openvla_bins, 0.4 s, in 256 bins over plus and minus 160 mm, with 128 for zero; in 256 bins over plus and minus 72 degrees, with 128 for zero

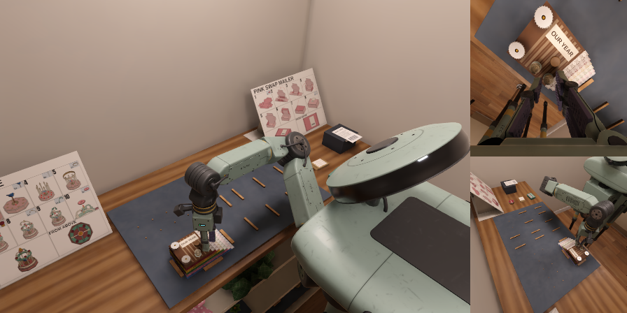R -84 253 943, -1 80 60, 10 -59 80, 24. Base. Camera 1685, 1 -80 -60

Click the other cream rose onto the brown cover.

148 90 120 128 128 128 126 128 128 128
